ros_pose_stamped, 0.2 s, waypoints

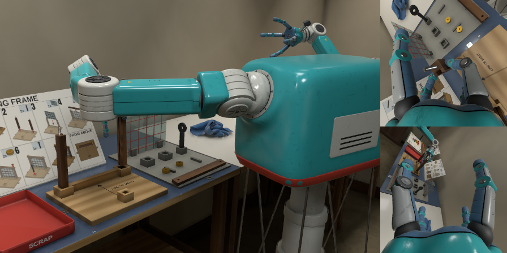R 496 -288 451, 10 99 -7, 99 -10 7, 126, tips 0 -73 123, 72 0 123, 0 72 123, -72 0 123. L 482 373 216, 16 -62 -77, -97 -25 -1, 15, tips 0 12 122, 80 0 120, 0 -16 123, -81 0 120. Base. Camera -737 916 599, 79 -53 -30, -55 -84 4
right_pose: {position: {x: 0.4963, y: -0.2882, z: 0.4507}, orientation: {x: -0.525, y: -0.510, z: -0.522, w: 0.439}}
right_gripper: {position: 0.1261}
right_thumb: {thumb_x: 0.0000, thumb_y: -0.0726, thumb_z: 0.1232}
right_index: {index_x: 0.0724, index_y: 0.0000, index_z: 0.1233}
right_middle: {middle_x: 0.0000, middle_y: 0.0724, middle_z: 0.1233}
right_ring: {ring_x: -0.0724, ring_y: 0.0000, ring_z: 0.1233}
left_pose: {position: {x: 0.4824, y: 0.3729, z: 0.2161}, orientation: {x: 0.743, y: -0.577, z: 0.270, w: 0.206}}
left_gripper: {position: 0.0147}
left_thumb: {thumb_x: 0.0000, thumb_y: 0.0121, thumb_z: 0.1221}
left_index: {index_x: 0.0800, index_y: 0.0000, index_z: 0.1202}
left_middle: {middle_x: 0.0000, middle_y: -0.0161, middle_z: 0.1226}
left_ring: {ring_x: -0.0805, ring_y: 0.0000, ring_z: 0.1203}
base: {forward: 0.0000, left: 0.0000, turn_left: 0.000}

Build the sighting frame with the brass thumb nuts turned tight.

right_pose: {position: {x: 0.4963, y: -0.2882, z: 0.4507}, orientation: {x: -0.524, y: -0.510, z: -0.523, w: 0.438}}
left_pose: {position: {x: 0.4825, y: 0.3725, z: 0.2137}, orientation: {x: 0.745, y: -0.575, z: 0.272, w: 0.201}}
left_gripper: {position: 0.0001}
left_thumb: {thumb_x: 0.0000, thumb_y: -0.0177, thumb_z: 0.0970}
left_index: {index_x: 0.0800, index_y: 0.0000, index_z: 0.1203}
left_middle: {middle_x: 0.0000, middle_y: 0.0261, middle_z: 0.0816}
left_ring: {ring_x: -0.0845, ring_y: 0.0000, ring_z: 0.1172}
